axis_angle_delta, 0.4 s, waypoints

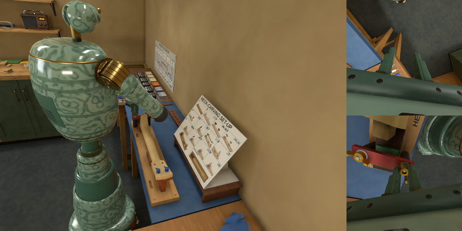R 303 -69 996, 0 -1 -100, -99 11 0, 17. L 298 307 1077, 0 0 -100, -21 98 0, 37. Base. Camera -469 -875 1656, 72 47 -51, 58 -81 8

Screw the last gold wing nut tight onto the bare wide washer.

right position: 0.0 0.0 -0.6; gripper: 0.0
base: 0.0 0.0 0.0
